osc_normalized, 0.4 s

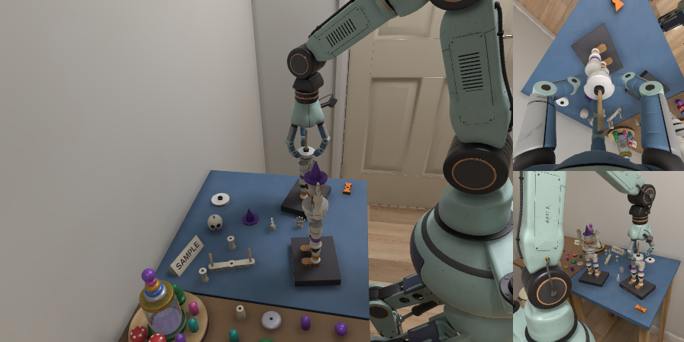R 349 -119 990, 1 2 -100, -28 96 1, 43, tips 0 -28 146, 27 15 147, -26 14 147. Base. Camera 241 736 1549, 23 -78 -59, -97 -23 -8

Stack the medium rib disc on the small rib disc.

[0.000, 0.000, 0.000, 0.000, 0.000, 0.000, 0.22, 0.000, -0.061, 0.005, 0.050, 0.034, 0.004, -0.062, 0.033, 0.008, 0.000, 0.000, 0.000]
